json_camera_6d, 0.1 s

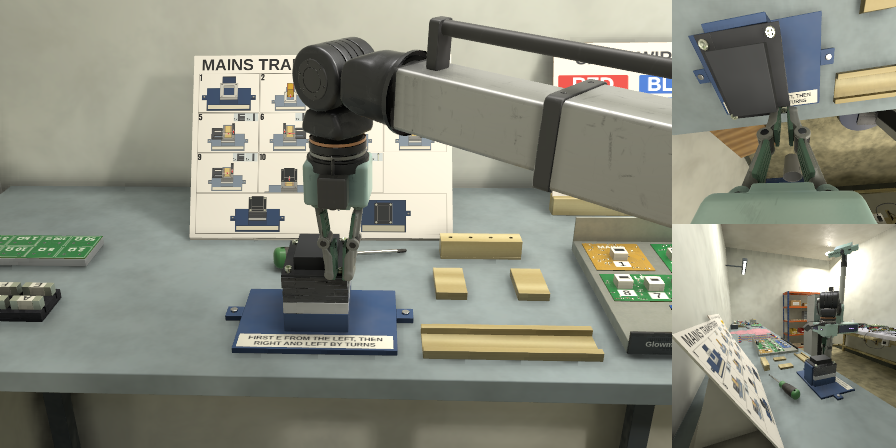R 5 48 866, 2 91 41, 99 5 -16, 8. Base. Camera 505, -2 -91 -41
{"arm": {"position": [0.005, 0.048, 0.866], "rotation": [0.162, -0.409, 0.898, 0.987, 0.049, -0.156], "gripper": 0.008}, "base": [0.000, 0.000, 0.000]}

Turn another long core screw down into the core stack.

{"arm": {"position": [0.006, 0.048, 0.866], "rotation": [0.054, -0.413, 0.909, 0.998, 0.004, -0.057], "gripper": 0.000}, "base": [0.000, 0.000, 0.000]}
